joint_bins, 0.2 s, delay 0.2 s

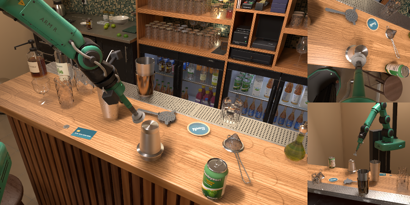R joints 73 19 -10 130 0 11 135, 203 -457 167, 15 -48 -87, -49 -80 35, 40. Torso joints 975. Camera -454 -335 631, 82 -21 -52, -25 -97 0

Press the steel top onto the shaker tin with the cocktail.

128 141 130 117 129 130 128 255 128
